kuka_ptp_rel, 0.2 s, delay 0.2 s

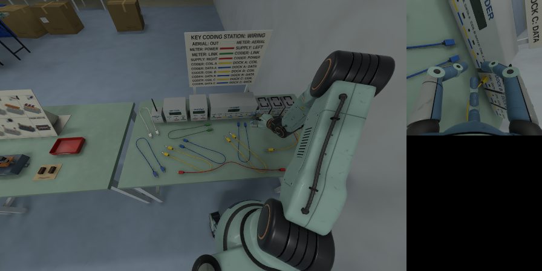R joints 36 46 115 128 45 -104, 535 -238 105, 79 8 -61, 39 -83 40, 30, tips 0 -23 147, 20 12 147, -20 11 147. Torso joints 307. Base. Head -11 56. Camera 39 196 767, 54 -11 -83, -19 -98 0

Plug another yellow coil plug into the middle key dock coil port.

PTP_REL {A1 -2.53, A2 0.42, A3 3.42, A4 -1.41, A5 1.19, A6 -4.41}
GRIP(29.2)
